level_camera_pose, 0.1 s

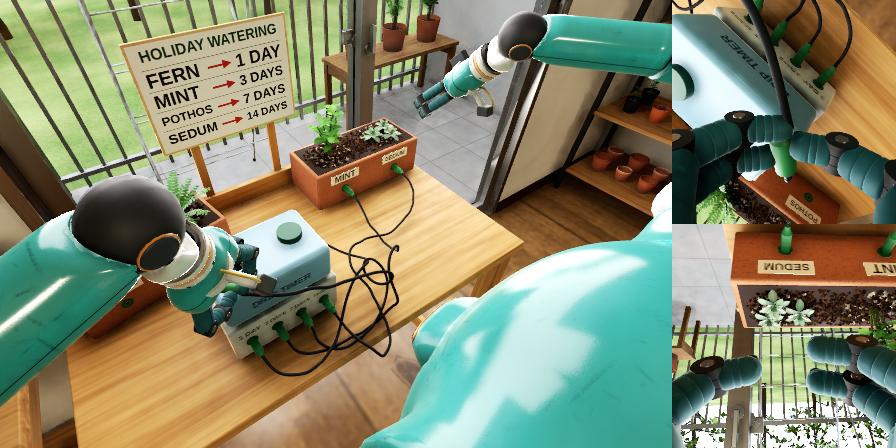R 193 380 754, -42 75 51, -77 -1 -63, 26, tips 0 -22 130, 12 21 131, -12 21 131. L -140 399 289, 6 91 40, -33 40 -86, 2, tips 0 11 128, 12 -3 129, -12 -11 132. Base. Camera 616, -2 70 72, 100 2 0
R548595438458575551423499437026t500500500i500500500m500500500 L465600322506591540467540414002t500500500i500500500m500500500 B500500500

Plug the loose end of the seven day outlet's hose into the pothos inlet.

R548595438458575551423500437026 L459609316505593537473537411000t500485491i500507495m500517490
